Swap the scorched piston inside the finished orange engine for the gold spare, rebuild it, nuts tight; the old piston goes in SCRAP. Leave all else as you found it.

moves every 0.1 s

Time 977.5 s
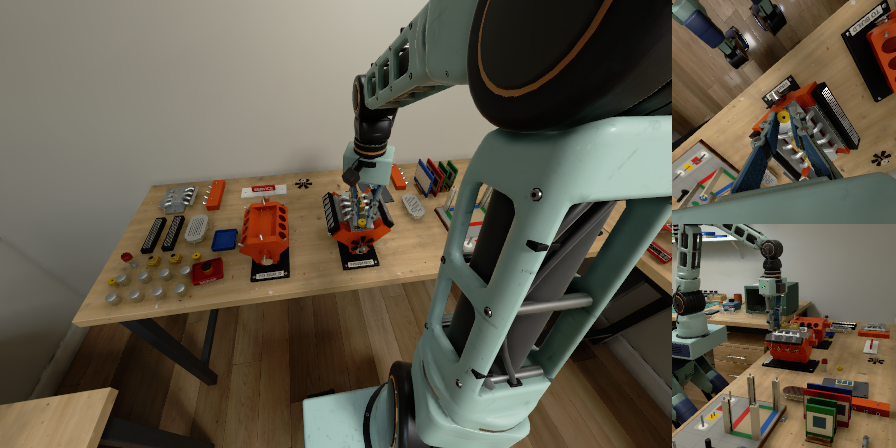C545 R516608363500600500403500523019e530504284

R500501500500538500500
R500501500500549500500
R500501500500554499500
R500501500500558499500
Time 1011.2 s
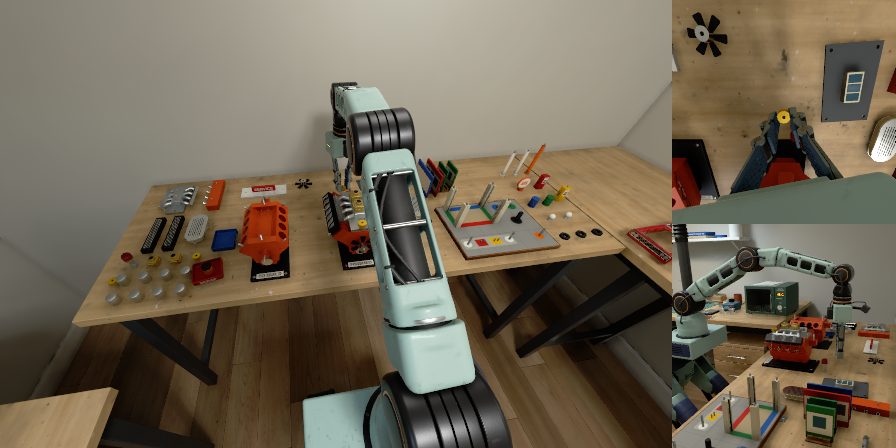C545 R505628426500600500587499549019e516548340

R501469494500454501500
R501474493500452500500
R501476492500451500500
R502477490499451500500
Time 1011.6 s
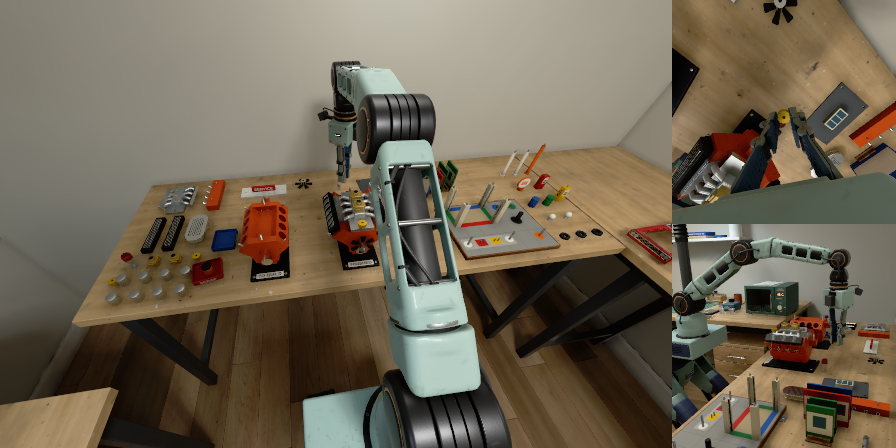C545 R506616422500600501532499595019e520541336

R502479488499450500500
R502481487500450501500
R503483485500451501500
R504484482500451500500
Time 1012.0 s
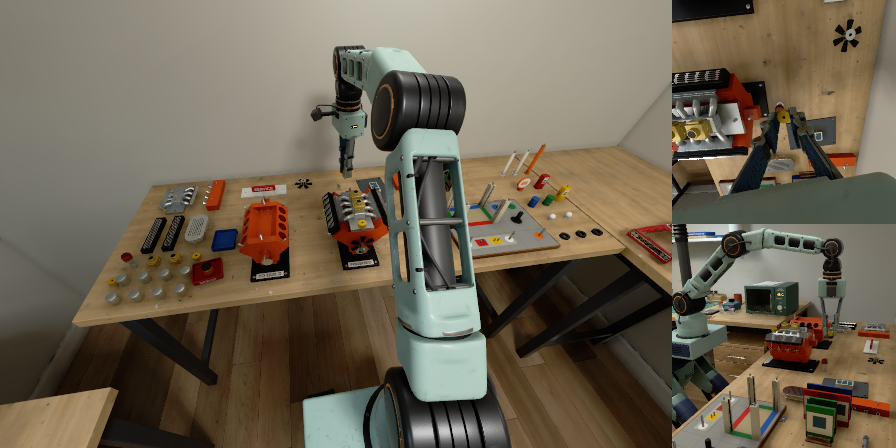C545 R507608416500600501459499591019e524534331

R504486478499452500500
R505488474499452500500
R506491470500454500500
R506494469500460501500
